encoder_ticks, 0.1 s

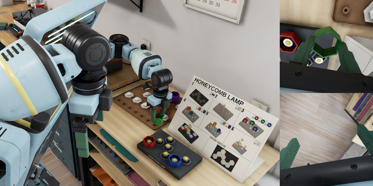R joints 10 139 53 98 -36 105 -134, 350 -254 499, 0 0 -100, 0 100 0, 110. L joints 116 61 -98 108 90 -84 4, 472 326 112, 0 0 -100, 68 73 0, 47. Torso joints 434. Base. Camera 509 -712 927, -10 83 -55, 99 15 4
2165,3633,2650,3168,1641,3240,522,110,3370,2742,930,3276,3067,1091,2092,47,434,0,0,2048

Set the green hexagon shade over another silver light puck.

2165,3633,2651,3167,1641,3241,522,110,3358,2674,943,3249,3064,1098,2031,42,434,0,0,2048
